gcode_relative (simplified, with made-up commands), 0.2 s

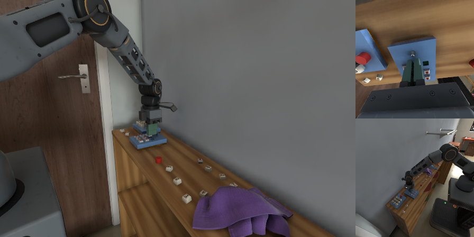R 554 224 51, 1 0 -100, -14 -99 0, 3. Base. Camera 164 -386 318, 63 72 -28, 75 -66 2

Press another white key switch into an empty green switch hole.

G91 G1 X0.9 Y-0.4 Z-4.6 A0.0 B0.0 C0.0 S0.3
